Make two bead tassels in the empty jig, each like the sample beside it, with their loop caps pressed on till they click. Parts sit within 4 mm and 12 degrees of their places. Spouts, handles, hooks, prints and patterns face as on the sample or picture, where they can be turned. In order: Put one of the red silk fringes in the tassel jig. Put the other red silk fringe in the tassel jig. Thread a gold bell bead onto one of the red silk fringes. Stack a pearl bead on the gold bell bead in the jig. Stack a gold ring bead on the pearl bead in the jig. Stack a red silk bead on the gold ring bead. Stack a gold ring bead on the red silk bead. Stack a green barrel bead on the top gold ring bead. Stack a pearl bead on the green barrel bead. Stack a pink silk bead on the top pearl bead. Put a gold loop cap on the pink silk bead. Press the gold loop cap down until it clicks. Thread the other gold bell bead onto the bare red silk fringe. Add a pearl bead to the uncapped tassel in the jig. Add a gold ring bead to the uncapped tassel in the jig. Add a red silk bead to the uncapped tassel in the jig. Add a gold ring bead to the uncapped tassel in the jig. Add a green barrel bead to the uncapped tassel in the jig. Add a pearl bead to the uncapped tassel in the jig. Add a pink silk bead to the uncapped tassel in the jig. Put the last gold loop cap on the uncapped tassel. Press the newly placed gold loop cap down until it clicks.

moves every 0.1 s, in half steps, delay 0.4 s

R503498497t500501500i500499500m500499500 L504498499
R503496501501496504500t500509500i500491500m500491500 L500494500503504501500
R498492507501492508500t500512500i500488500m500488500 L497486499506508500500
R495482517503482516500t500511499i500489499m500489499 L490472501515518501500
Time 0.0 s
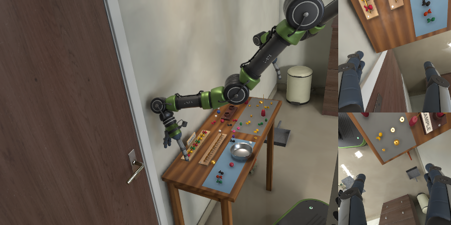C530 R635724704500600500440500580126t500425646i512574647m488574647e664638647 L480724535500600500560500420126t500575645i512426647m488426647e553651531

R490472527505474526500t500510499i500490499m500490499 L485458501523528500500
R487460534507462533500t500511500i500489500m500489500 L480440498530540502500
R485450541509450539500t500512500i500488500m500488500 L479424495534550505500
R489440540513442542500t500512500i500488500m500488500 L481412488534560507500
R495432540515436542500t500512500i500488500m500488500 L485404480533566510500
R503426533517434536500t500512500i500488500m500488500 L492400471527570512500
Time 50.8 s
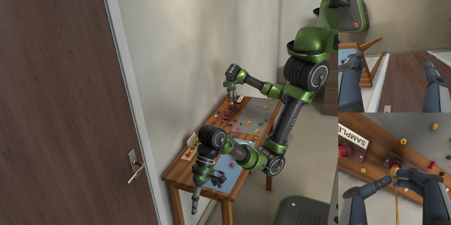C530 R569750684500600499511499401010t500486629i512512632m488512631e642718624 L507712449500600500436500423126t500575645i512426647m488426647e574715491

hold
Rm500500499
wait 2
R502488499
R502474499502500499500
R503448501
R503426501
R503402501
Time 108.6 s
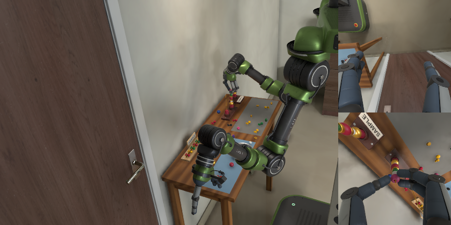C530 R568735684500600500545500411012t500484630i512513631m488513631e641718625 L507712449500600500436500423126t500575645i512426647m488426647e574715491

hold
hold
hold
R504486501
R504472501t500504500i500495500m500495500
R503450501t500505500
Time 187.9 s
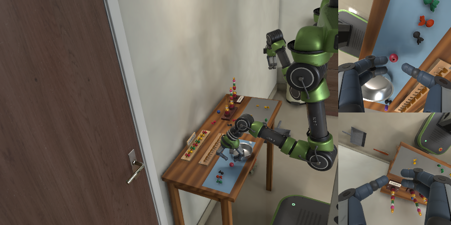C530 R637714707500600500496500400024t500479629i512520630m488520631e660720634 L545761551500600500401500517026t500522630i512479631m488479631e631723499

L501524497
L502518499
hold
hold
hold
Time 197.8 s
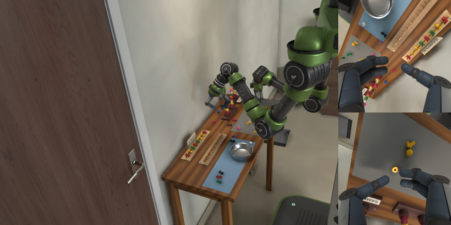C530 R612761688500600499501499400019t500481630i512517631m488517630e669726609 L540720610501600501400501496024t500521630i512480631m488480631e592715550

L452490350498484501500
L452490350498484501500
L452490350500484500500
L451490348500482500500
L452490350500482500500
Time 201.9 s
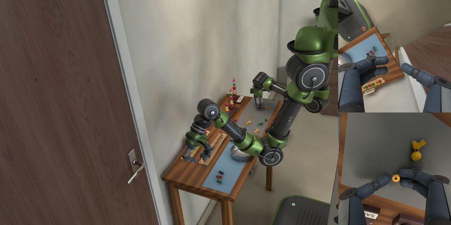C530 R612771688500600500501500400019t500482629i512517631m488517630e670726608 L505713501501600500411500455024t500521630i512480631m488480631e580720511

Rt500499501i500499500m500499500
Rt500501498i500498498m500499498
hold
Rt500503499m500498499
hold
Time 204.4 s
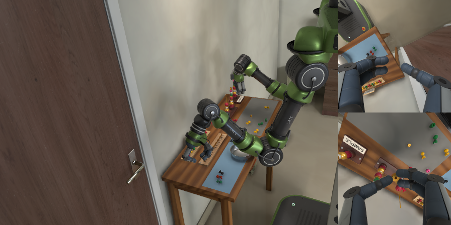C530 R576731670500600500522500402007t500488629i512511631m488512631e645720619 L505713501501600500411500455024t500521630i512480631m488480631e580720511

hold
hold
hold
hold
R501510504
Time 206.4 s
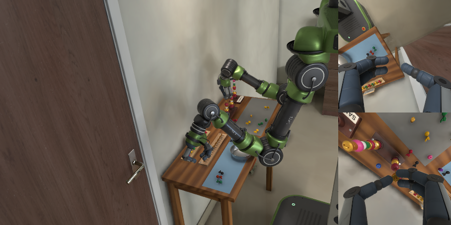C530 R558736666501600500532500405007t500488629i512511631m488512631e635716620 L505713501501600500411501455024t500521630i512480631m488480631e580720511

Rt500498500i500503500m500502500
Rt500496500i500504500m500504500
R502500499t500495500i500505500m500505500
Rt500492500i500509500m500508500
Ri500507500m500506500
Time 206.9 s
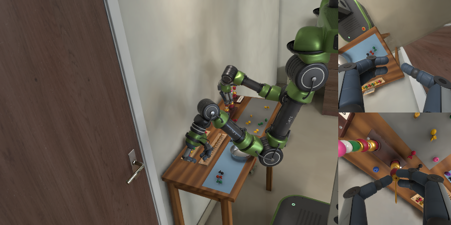C530 R558744666501600500532500405008t500487629i512511631m488513631e638718618 L505713501501600500411501455024t500521630i512480631m488480631e580720511

hold
hold
hold
hold
R503488501
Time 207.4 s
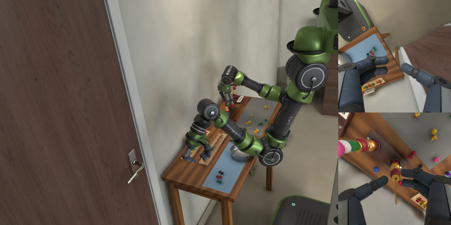C530 R558744666501600500532500405025t500478629i512521631m488521631e638718618 L505713501501600500411501455024t500521630i512480631m488480631e580720511

R503474501
R503450501
R502430499
R502414499
R504408499t500504500i500495499m500495499
R513424495t500505500
R526450491t500501500i500499499m500499499
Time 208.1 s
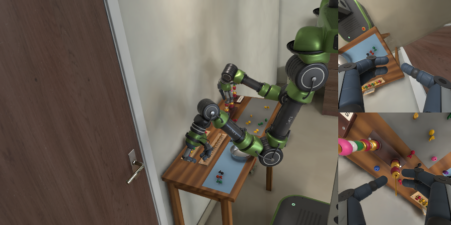C530 R558740666501600500532500405027t500478629i512522631m488522631e638718619 L505713501501600500411501455024t500521630i512480631m488480631e580720511

R551482482t500502499i500498499m500498499
R574510474t500501500i500499500m500499500
R596534464t500503499i500498500m500498500
R610552457
R618564450498502501500t500499501i500500501m500501501
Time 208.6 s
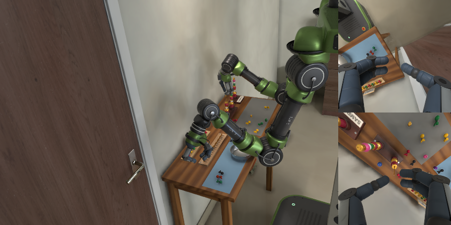C530 R559727665500600500532500405020t500481629i512518630m488518630e633715621 L505713501501600500411501455024t500521630i512480631m488480631e580720511

R619570448t500499501m500500501
R619572448
R619574446500500500500m500499500
R617574446i500499500
R617576446
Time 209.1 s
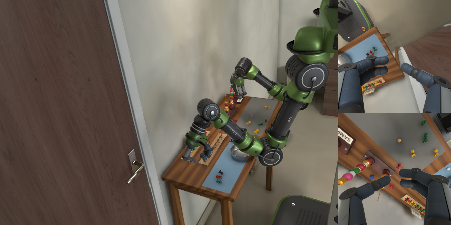C530 R578734658500600500531500405018t500483629i512517631m488517630e649722614 L505713501501600500411501455024t500521630i512480631m488480631e580720511

R610576451
R601576456
R577570467
R555560476
R531542487
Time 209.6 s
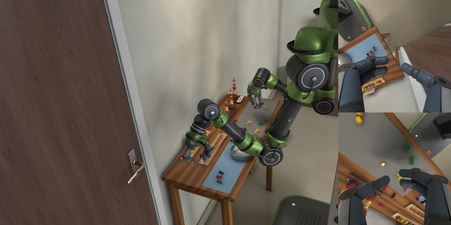C530 R600748648500600500531500405017t500482629i512516631m488517631e677726603 L505713501501600500411501455024t500521630i512480631m488480631e580720511

hold
hold
hold
hold
hold
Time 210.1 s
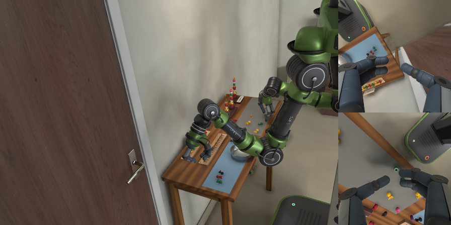C530 R612759643500600500531500405017t500482629i512516631m488517631e696722595 L505713501501600500411500455024t500521630i512480631m488480631e580720511

R502512499
R502528499
R502542499
R502548499
R502542499
R502534499
R502524499
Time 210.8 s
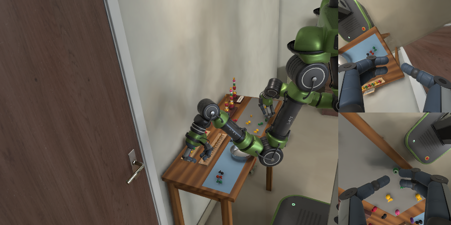C530 R613762642500600500531500405017t500482629i512516631m488517631e697722595 L505713501501600500411500455024t500521630i512480631m488480631e580720511

R502518499
hold
R502506499
hold
Rt500504501i500495500m500496500
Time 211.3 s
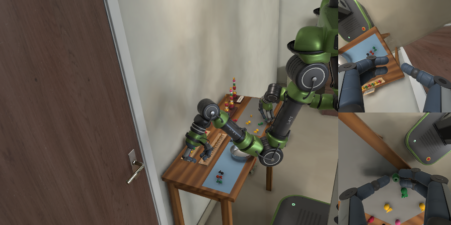C530 R613770642500600500531500405017t500482629i512516631m488517631e698722594 L505713501501600500411500455024t500521630i512480631m488480631e580720511

Rm500495500
Rt500504501i500495500m500495500
Rt500505501i500494500m500495500
Rt500505500i500495500m500495500
Rt500500499i500499499m500499499
Rt500502498i500498498m500498498
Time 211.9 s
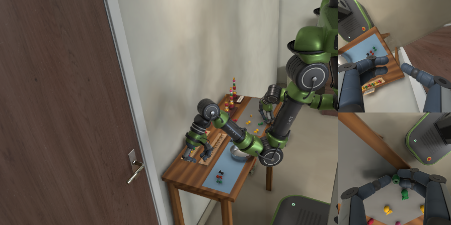C530 R613771642500600500531500405011t500485629i512513631m488514631e699721594 L505713501501600500411500455024t500521630i512480631m488480631e580720511

hold
Rt500502499i500499499
hold
hold
R502490499
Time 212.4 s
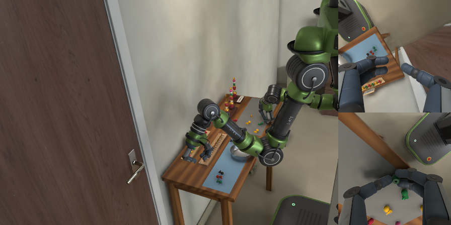C530 R613771642500600500531500405006t500487629i512510631m488511631e699721594 L505713501501600500411501455024t500521630i512480631m488480631e580720511

R500476500
R491454503
R478436510
R454420520
R432414530
R413410537
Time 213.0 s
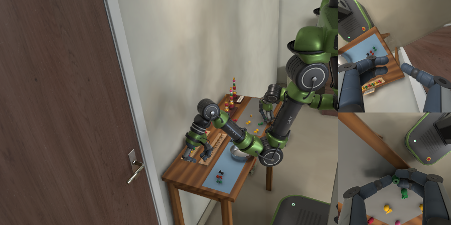C530 R613769642500600500531500405006t500487629i512510631m488511630e698722594 L505713501501600500411501455024t500521630i512480631m488480631e580720511

R402412541
R396412543
R395414545
R395414545
R393414546
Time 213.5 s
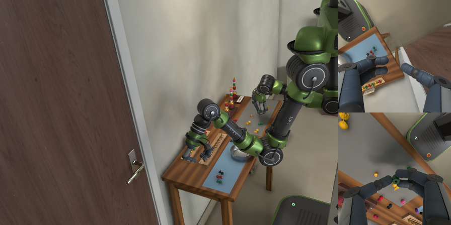C530 R602755647500600500531500405006t500487629i512510631m488511630e686725599 L505713501501600500411500455024t500521630i512480631m488480631e580720511

R393416546
R393418546
R394424543
R400430541
R415446536
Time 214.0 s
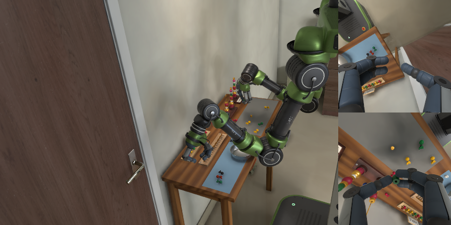C530 R581738655500600500531499405006t500487629i512510631m488511630e660725610 L505713501501600500411500455024t500521630i512480631m488480631e580720511

R435462527
R462478518
hold
R495496504
hold
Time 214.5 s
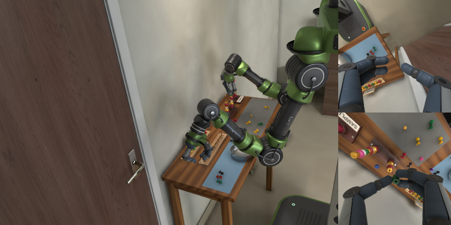C530 R561725663501600499531499405006t500487629i512510631m488511630e636717619 L505713501501600500411501455024t500521630i512480631m488480631e580720511

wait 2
R503510503
R505518507
R505524509
R503522509
R504520505
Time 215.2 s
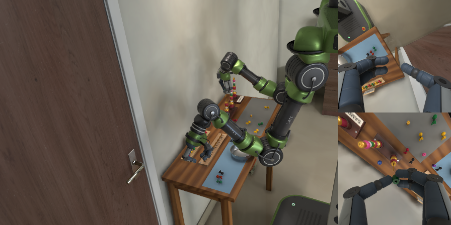C530 R558724664500600500531500405006t500487629i512510631m488511630e631714621 L505713501501600500411501455024t500521630i512480631m488480631e580720511

R503516503
R503516501
R503516501
R503524501
R503534501
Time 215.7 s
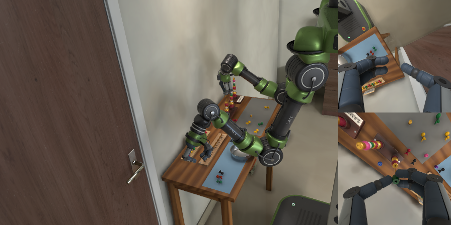C530 R558727666500600500531500405006t500487629i512510631m488511630e632715621 L505713501501600500411501455024t500521630i512480631m488480631e580720511

R502550499
R502560499
R504558499
R504548499t500501500m500499499
Rm500499500
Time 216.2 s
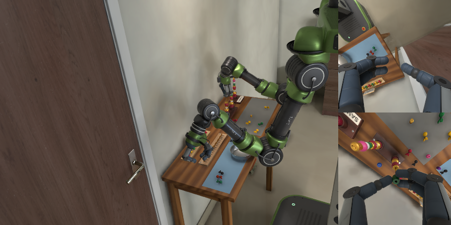C530 R558731666500600500531500405006t500487629i512510631m488511630e634716620 L505713501501600500411501455024t500521630i512480631m488480631e580720511

Rt500499500i500501500m500501500
R503504501t500498500i500503500m500502500
Rt500496500i500504500m500504500
Rt500495500i500505500m500505500
Rt500495500i500507500m500507500
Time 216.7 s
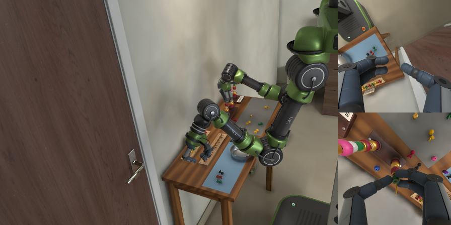C530 R558742666500600500531500405006t500487629i512510631m488511630e638718619 L505713501501600500411501455024t500521630i512480631m488480631e580720511

Rt500496500i500506500
hold
hold
hold
hold
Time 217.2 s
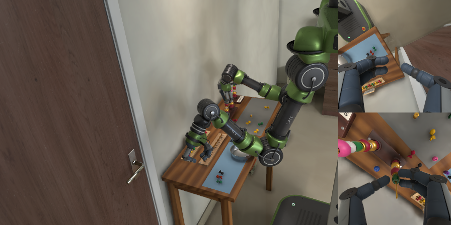C530 R558742666500600500531500405018t500482629i512516631m488516631e638718619 L505713501501600500411501455024t500521630i512480631m488480631e580720511

R502488499
R502474499
R502450499
R502430499t500503500i500496500m500497500
R502418499t500502499i500498499m500498499
R503416497t500503500i500497500m500497500
R507434483t500502499i500499499
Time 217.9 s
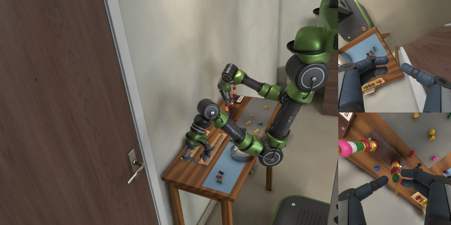C530 R558741666500600500531500405023t500479629i512520631m488520631e638718619 L505713501501600500411501455024t500521630i512480631m488480631e580720511

R512456462t500501500i500499500
R520484431500496500500t500501500i500498500m500499500
R530504405500494500500t500500501i500499501
R534522384498492501500
R538536372498492501500
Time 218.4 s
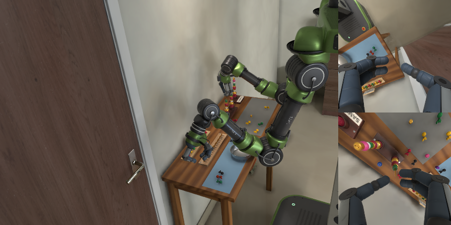C530 R558727665500600500531500405018t500482629i512517630m488517630e633715621 L505713501501600500411501455024t500521630i512480631m488480631e580720511

R537546370
R539556370500494500500
R538562372500492500500
R538566372
R537568375498492501500
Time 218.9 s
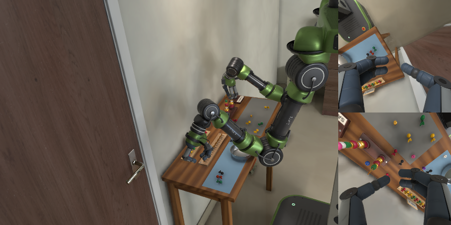C530 R562727651500600500534500406016t500483630i512516631m488516631e639719613 L505713501501600500411501455024t500521630i512480631m488480631e580720511

R537570375497492499500
R537570377497492499500
R536572377497492499500
R536572384498494501500
R531572394500494500500
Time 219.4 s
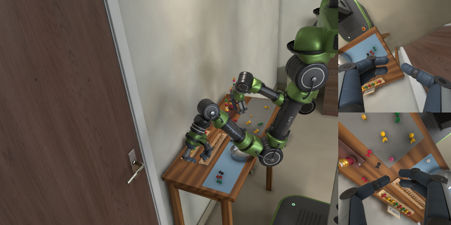C530 R570739623499600500538500408016t500483630i512516631m488516631e653724605 L505713501501600500411501455024t500521630i512480631m488480631e580720511

R526566417
R518558443498496501500
R510538469
R505520485498498501500
hold
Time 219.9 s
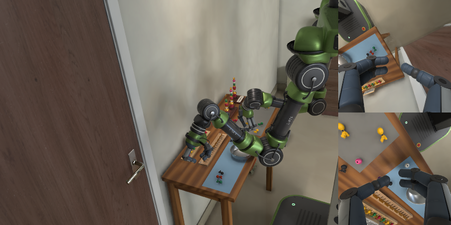C530 R576753600500600500543500410016t500483630i512516631m488516631e664725602 L505713501501600500411501455024t500521630i512480631m488480631e580720511

R504502499
hold
hold
R503512501
R503526503
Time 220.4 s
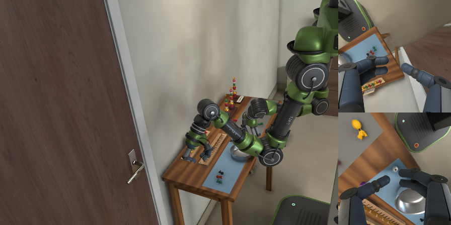C530 R578761593500600499544500410016t500483630i512516631m488516631e666725602 L505713501501600500411501455024t500521630i512480631m488480631e580720511

R503542503
R503546503
R503542501
R503532501
R503524501
R503516501
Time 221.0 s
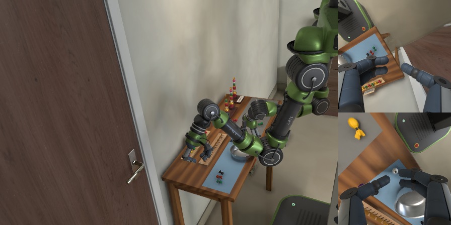C530 R578764593500600499545500411016t500483630i512516631m488516631e667726603 L505713501501600500411501455024t500521630i512480631m488480631e580720511

R503510501
hold
hold
Rt500504500i500495499m500496500
Rm500495500
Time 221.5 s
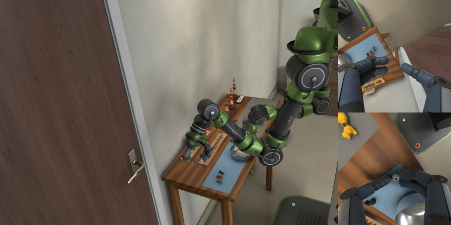C530 R578770593500600499545499410016t500483630i512516631m488516631e668726603 L505713501501600500411501455024t500521630i512480631m488480631e580720511

Rt500504501i500495500m500495500
R504502499t500504501i500495500m500495500
Rt500504501i500495500m500495500
Rt500499500i500499500m500495500
Rt500501499i500499499m500499499
Rt500502498
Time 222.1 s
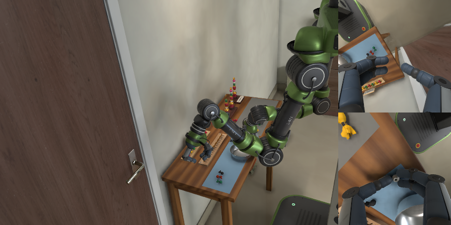C530 R578771593500600499545500410008t500487629i512511630m488512631e668726603 L505713501501600500411501455024t500521630i512480631m488480631e580720511

hold
Ri500498499m500499499
Rt500502500
hold
hold
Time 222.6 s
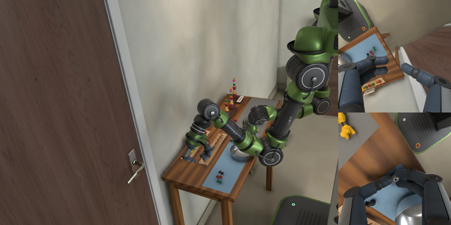C530 R578771593500600499545500410005t500488629i512509631m488509631e668726603 L505713501501600500411501455024t500521630i512480631m488480631e580720511

R503490501
R503476501
R498456513
R495438527
R486426556
R480420581
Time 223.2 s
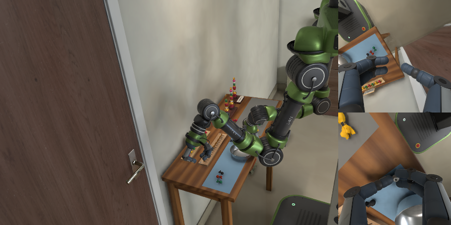C530 R578771593500600499545500410004t500488629i512509630m488509630e668726603 L505713501501600500411501455024t500521630i512480631m488480631e580720511

R474420602
R472424614
R470426621
R469428623
R468428626
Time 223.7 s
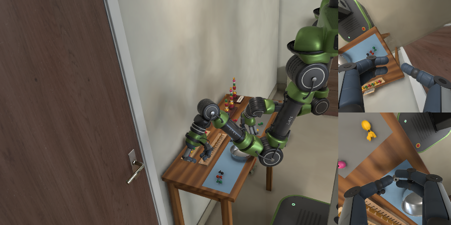C530 R576760600500600499545499410004t500488629i512509630m488509630e666725603 L505713501501600500411501455024t500521630i512480631m488480631e580720511

R470428625
R470428625
R470428625
R469428623
R469430623
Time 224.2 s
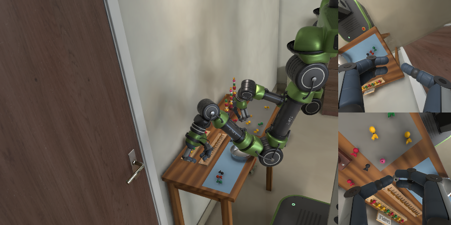C530 R570746622500600499545499410004t500488629i512509630m488509630e657724605 L505713501501600500411501455024t500521630i512480631m488480631e580720511

R470434621
R472440614502500499500
R477452597
R482466576
R489480548
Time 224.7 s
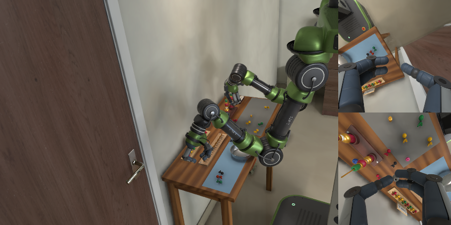C530 R564734643500600499545499411004t500488629i512509630m488509630e643721612 L505713501501600500411501455024t500521630i512480631m488480631e580720511

hold
hold
hold
hold
R504510505
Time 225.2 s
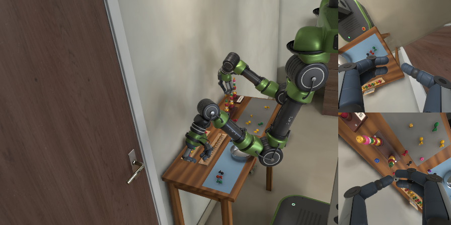C530 R558724663501600499544499410004t500488629i512509630m488509630e633715621 L505713501501600500411501455024t500521630i512480631m488480631e580720511

R503520508
R503526509
R503526508
R504520505
R503516503
R503516501
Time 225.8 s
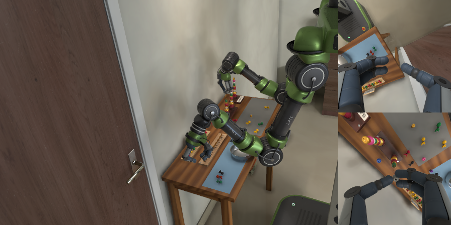C530 R558725665500600500545500410004t500488629i512509630m488509630e633715621 L505713501501600500411501455024t500521630i512480631m488480631e580720511

R502520499
R502532499
R504542499
R504546501
R503540501t500502499i500499500m500499500
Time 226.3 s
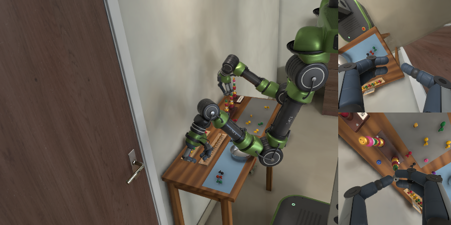C530 R558729666500600500545499410004t500488629i512509630m488509630e635716621 L505713501501600500411501455024t500521630i512480631m488480631e580720511

R503526501t500501500m500499500
Rt500499500i500501500m500501500
Rt500497500i500502500m500502500
Rt500496500i500504500m500504500
Rt500495500i500505500m500505500
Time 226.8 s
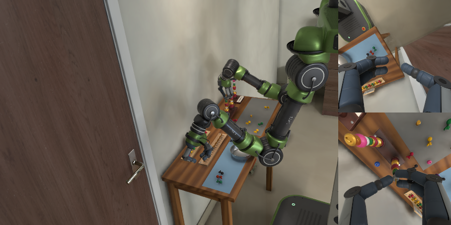C530 R558736666500600500545499410004t500488629i512509630m488509630e637718620 L505713501501600500411501455024t500521630i512480631m488480631e580720511

Rt500494500i500508500m500508500
hold
hold
hold
hold
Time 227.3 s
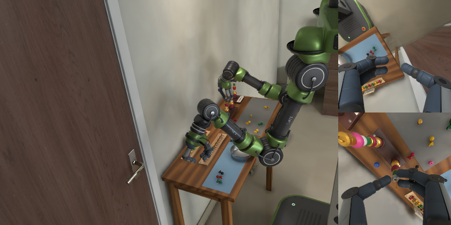C530 R558738666500600500545499410012t500484629i512513631m488513631e638718619 L505713501501600500411501455024t500521630i512480631m488480631e580720511

hold
R502488499
R502474499
R502452499
R502436499i500499500
R502430495t500501500m500499500
R506436487500502500500
